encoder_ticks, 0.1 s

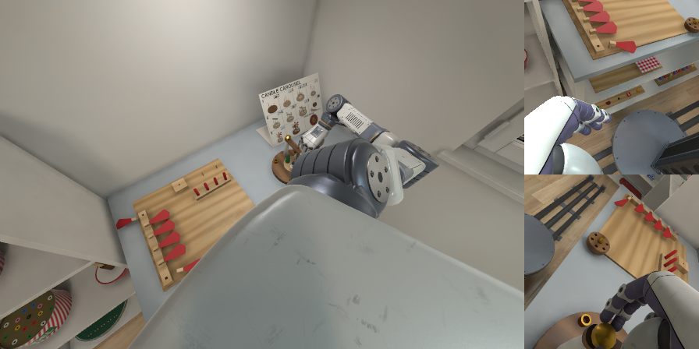R joints -47 49 53 80 99 -96 -109, 181 -611 934, 1 0 -100, 37 93 0, 24, tips 16 27 124, 24 67 125, 6 66 125, -10 40 66, -21 39 59. L joints -57 39 48 133 94 -92 -11, 152 332 1006, -57 -36 -74, -79 49 37, 96, tips 15 12 123, 21 -106 124, 4 -106 125, -13 -107 122, -28 -104 102. Torso joints 821. Base. Head -58 55. Camera 90 -62 1522, 30 -49 -82, -85 -53 0
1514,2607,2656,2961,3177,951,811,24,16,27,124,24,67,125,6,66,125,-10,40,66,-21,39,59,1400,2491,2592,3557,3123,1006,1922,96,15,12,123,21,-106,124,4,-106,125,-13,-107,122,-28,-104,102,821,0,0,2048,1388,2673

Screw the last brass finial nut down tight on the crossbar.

1506,2542,2704,3012,3160,1021,961,24,15,25,124,24,62,125,6,65,125,-10,40,67,-21,39,59,1398,2489,2594,3557,3123,1005,1920,96,15,12,123,21,-106,124,4,-106,125,-13,-107,122,-28,-104,102,821,0,0,2048,1389,2673
